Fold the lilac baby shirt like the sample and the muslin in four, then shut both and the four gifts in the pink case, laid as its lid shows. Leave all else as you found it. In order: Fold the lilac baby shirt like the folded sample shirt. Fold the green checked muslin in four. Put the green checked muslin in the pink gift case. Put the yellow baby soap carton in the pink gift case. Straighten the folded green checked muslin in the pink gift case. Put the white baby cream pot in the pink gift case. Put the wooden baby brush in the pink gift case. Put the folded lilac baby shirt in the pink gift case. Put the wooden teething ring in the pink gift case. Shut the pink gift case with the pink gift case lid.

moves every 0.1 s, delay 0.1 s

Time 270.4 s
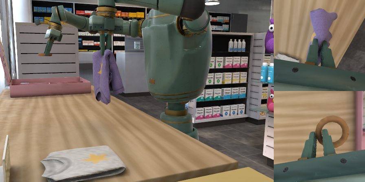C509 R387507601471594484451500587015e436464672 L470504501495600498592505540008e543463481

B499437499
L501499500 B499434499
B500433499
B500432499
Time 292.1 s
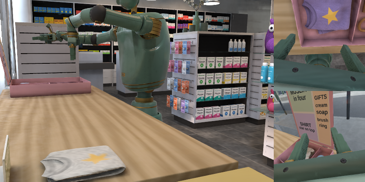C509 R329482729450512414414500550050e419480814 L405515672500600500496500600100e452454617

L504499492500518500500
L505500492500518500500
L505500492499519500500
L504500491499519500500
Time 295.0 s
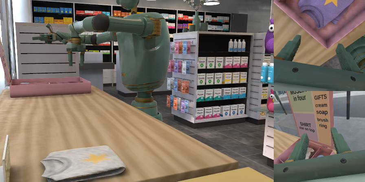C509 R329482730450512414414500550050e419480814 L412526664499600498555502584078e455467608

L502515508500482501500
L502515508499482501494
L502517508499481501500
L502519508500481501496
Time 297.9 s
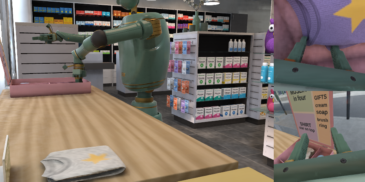C509 R329482730450512414414500550050e419480814 L413562670499600493509507599052e453485617

L502501496498506500500
L501501496498506500500
L501501497
hold
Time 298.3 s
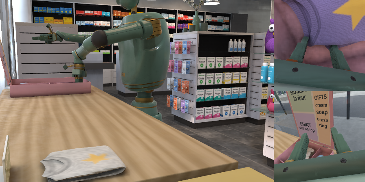C509 R329482730450512414414500550050e419480814 L413562669498600493516508598048e453485616

hold
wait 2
L501501497499502500496
L501501496499504500490
L501501495499506500500
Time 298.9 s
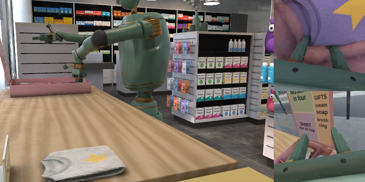C509 R329482730450512414414500550050e419480814 L413562669498600493517508598044e453485616

L501500496498506500495
L502500496498507500500
L502500496498509500496
L501501496498509501500
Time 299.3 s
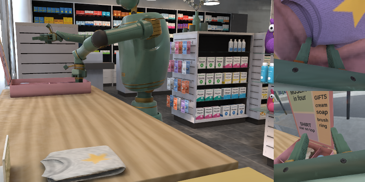C509 R329482730450512414414500550050e419480814 L414563667497600491527510596029e454485615

L500500497498509501497
L501500498498507500500
L501500498498506500500
hold
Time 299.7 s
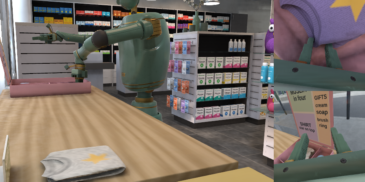C509 R329482729450512414414500550050e419480814 L414563666495599489538512592026e454485615

hold
hold
hold
L501497501501502500505
L502493501502504500508
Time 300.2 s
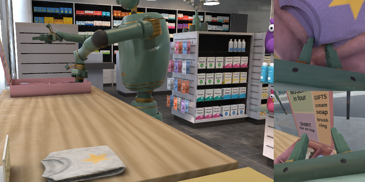C509 R329482730450512414414500550050e419480814 L414563666495599488540513591026e454485615

L502485502502504499500
L502478502502502498500
L502476502502501499500
L501477501501501500504
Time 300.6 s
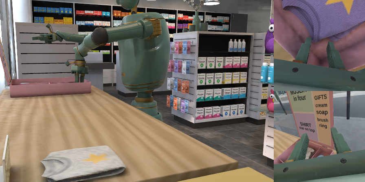C509 R329482730450512414414500550050e419480814 L415555667496600492545509589034e454481612

L499471499
L498463498500503499515
L498460496501508498500
L496460494502512498519
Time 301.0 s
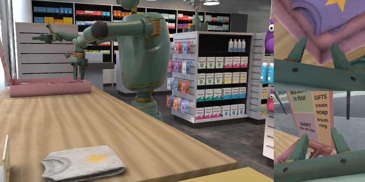C509 R329482729450512414414500550050e419480814 L414543666496600493548508587053e454474611

L495464492503515498500
L496467492503516498518
L496469492502517498500e504491494
L495471492502516498509
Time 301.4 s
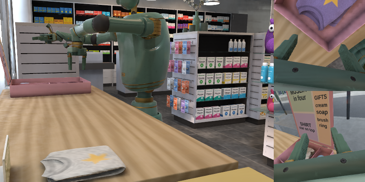C509 R329482729450512414414500550050e419480814 L412528663497600497566504575090e456467607

L496477494502513498500
L498483496501509498500
L499491497500505499500
L500496499
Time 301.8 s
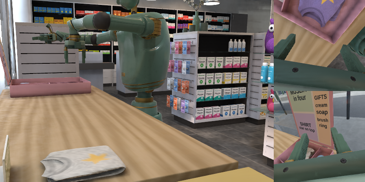C509 R329482729450512414414500550050e419480814 L410519661500600500578500563100e457464605

hold
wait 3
R501498500e500502501 Le499502499
Re499504501 L501499500
Re499505502 Le498503498
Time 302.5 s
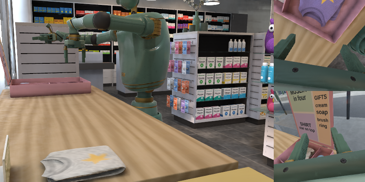C509 R329482730450512414414500550050e419480814 L410519661500600500578500562100e457463605

Re499506502 L500498500e498503498
Re499508502 Le497504498
Re498509502 Le497504498
R501498500e498510502 Le497505497
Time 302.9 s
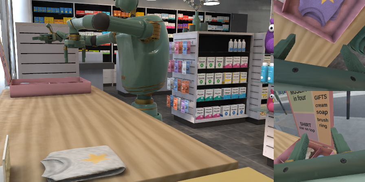C509 R329482729450512414414500550050e418484815 L410519661500600500578500562100e456465604

R501498500499500500500e498512502 Le497505497
Re497513502 Le496506497
Re497514501 Le496506497
R501499500e496514501 Le496506498
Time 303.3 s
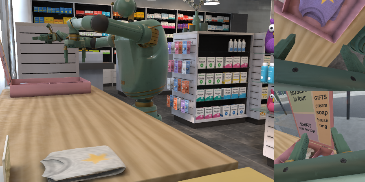C509 R329482730450512414414500551050e417487815 L410519661500600500578500562100e455467603

Re496515500 L501498500e496506498
Re496515500 Le496506498
Re495515500 Le496505498
Re495517499 Le496506498
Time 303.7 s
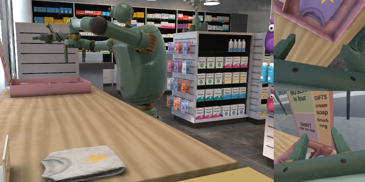C509 R329482730450512414414500551050e416493815 L411518661500600500578500562100e453470602

Re495517499 Le496506499
R502499500e494517499 Le496507499
Re494517498 L501500501e497507499
R501500500e494515498 Le497506500
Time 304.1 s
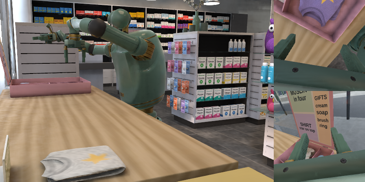C509 R329482730450512414414500551050e414500815 L411518661500600500578501562100e452473602

Re495511498 Le498504500
R501500500e496510498 L500501500e499505500
R500500499e496508499 Le499503499
Re496506498
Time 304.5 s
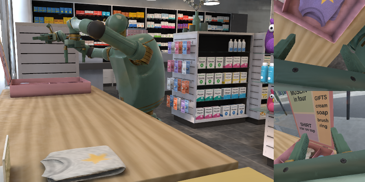C509 R329482730450512414414500551050e411506814 L410519661500600500578500562100e451474601

R500501500
hold
hold
R500500500
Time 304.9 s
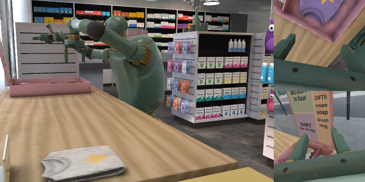C509 R329482730450512414414500551050e411507814 L410519661500600500578500562100e451475602

hold
hold
R496500495499500500500 L503500494501501500500
R490500489498501500504 L505500487502502501500
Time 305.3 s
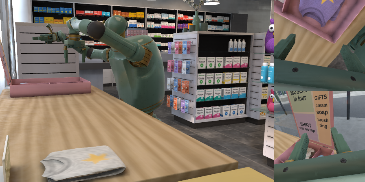C509 R329482730450512414414500551050e410507813 L410519661500600500578500562100e451475601

R483501481498501500500 L508500478502502501500
R479500477497502499503 L510500472502503501500
R476501476496502499500 L511500470502503501500
R475501476496502500503 L511500469502503501500
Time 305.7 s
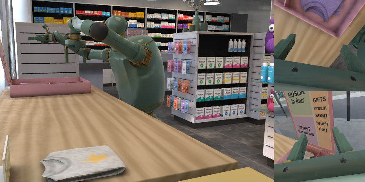C509 R321483721449509415415503552056e402509806 L414519651498600503581500559100e458478591

R475501476496502500500 L511500470502503501500
R476500476496502499500 L511500470502504501500
R476500476496503499500 L511500470503504501500e520515479
R476500475496503500504e483499473 L511500469503503501500
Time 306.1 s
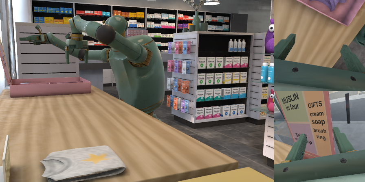C509 R312483712447506415415506553059e396510797 L418519640497600506583499555100e465482583

R475501475496502500500e485500472 L511500470502503501500
R477500477496502499500 L510499471502503501500
R481500482497502499500 L509500477501503500500
R486499487498502500500 L507500483501502500500
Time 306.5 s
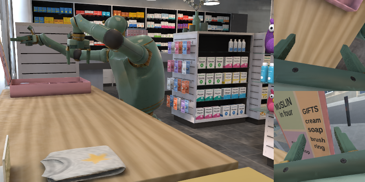C509 R301484700445502417417510555063e387510783 L422519626495599511586499551100e477488574

R492499494 L504500492
R498499499499501500500
hold
hold
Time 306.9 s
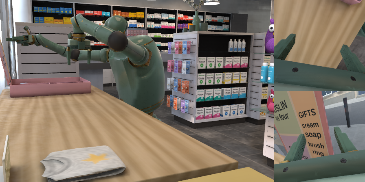C509 R298484698444500417418511556063e386510780 L423519623495599512587498550100e478489573

R499499498500500500503
R498499495500500501506
R497499491
R496499488
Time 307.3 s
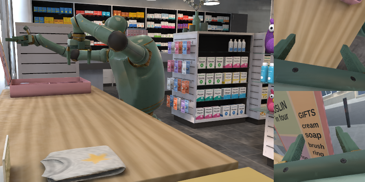C509 R297484697444500417418511556069e386510779 L423519623495599511587498550100e478489573

R493498485500499500500
R491499484
R490500483
R490499484
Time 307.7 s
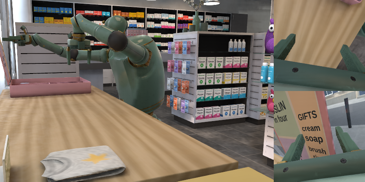C509 R294484691445500417417510555069e384509771 L423519623495599511587498550100e478489573

R491499486 L501499500
R492499488
R494499491
R496499494
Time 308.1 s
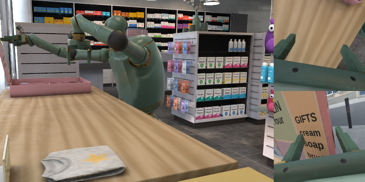C509 R290484684445500417417510555069e382508760 L423519623495599511587498550100e478489573

hold
R500499499
hold
hold
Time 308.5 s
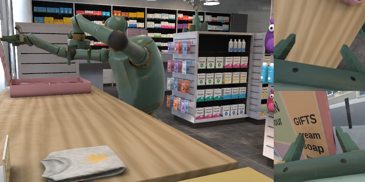C509 R289484683444500417417510555069e382507758 L423519623495599511587498550100e478489573

R499499504500500500493
R498500507500500500491
R501499507501499501500
R504499505501498501496
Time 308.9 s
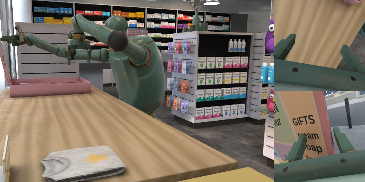C509 R289484684444500417417510555060e382507759 L423519623495599511587498550100e478489573

R508498504501496501500
R510498505502495502495
R513498507502494503500
R515498507503493503496
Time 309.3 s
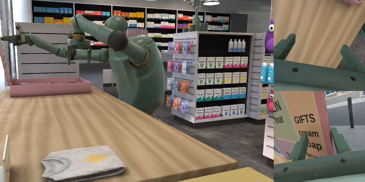C509 R292483687449500414414507551051e382508762 L423519623495599511587498550100e478489573

R518498508503493504500
R521498508504493505496e503503519
R523500509504493506500e504504522
R525501509505492507497
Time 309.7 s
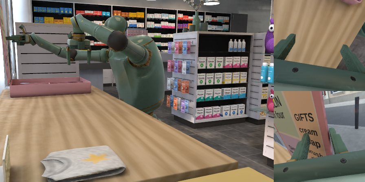C509 R299483690458502409409499542043e383510770 L423519623495599511587498550100e478489573

R527502511506492507500
R528503512506492508497
R528505513506492509500
R528507512507493510500
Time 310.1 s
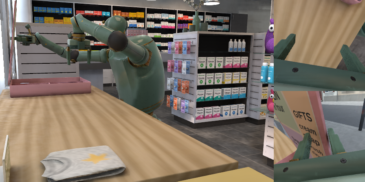C509 R309484694466505406406488533037e385512777 L423519623495599512587498550100e478489573

R527508511507494511500
R526509511506495510496
R522508510505495509500
R519508508505496509500
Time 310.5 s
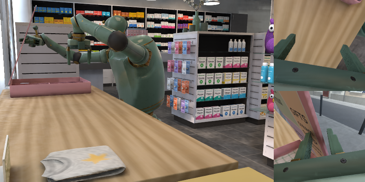C509 R320488699473509404407472523033e389516786 L423519623495599512587498550100e478489573

R515507506505497508500
R511506505504498505500e506500510
R506503503502498503500e503498506
hold
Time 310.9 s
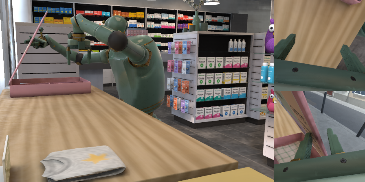C509 R326491702477513404410461517033e392518792 L423519623495599511587498550100e478489573

R500500500500500500500
hold
hold
R505501502501499502497
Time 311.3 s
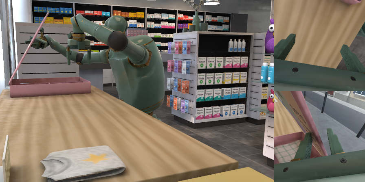C509 R327492702477513403410460516033e393517792 L423519623495599511587498550100e478489573

R509504504503498505500
R513507506504498507500
R515510507505497509496
R517513508506496510500
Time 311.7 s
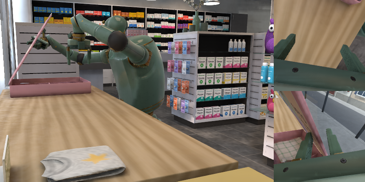C509 R330493704478515403412454513031e394518795 L423519623495599511587498550100e478489573

R519515508506496512497
R519517508507497513500
R519518508508497513500
R518519507508496514500
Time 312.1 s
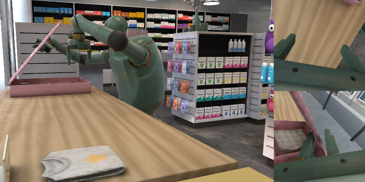C509 R337499707480519404421439504024e399520801 L423519623495599511587498550100e478489573

R517519507508496515495
R516520507508496515500
R515520507509495515497
R514521507509495515500
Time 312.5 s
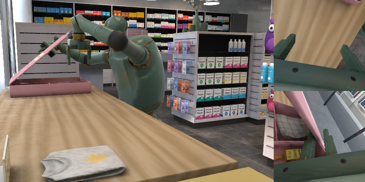C509 R344508710480526405435424493019e405521808 L423519623495599512587498550100e478489573

R513521506508495516500
R512521506508494516500
R512521505507494515505
R511522505507494515500
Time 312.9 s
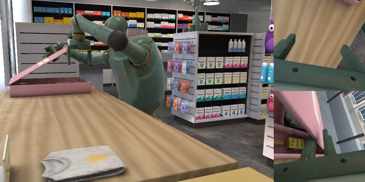C509 R350518713481533408458412477016e411521813 L423519623495599511587498550100e478489573

R511522505507494515500e511495509
R509522505507494515500e510495508
R509522504507494514504e509496507
R508521503506494512500e506497505
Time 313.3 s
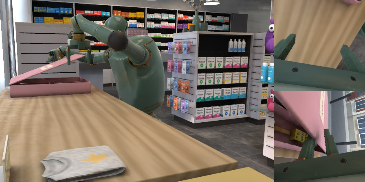C509 R354526715481537409478408467021e414519816 L423519623495599511587498550100e478489573

R507519503505494511500
R505517503504495510500
R504514502504496508500
R503511501503497506500
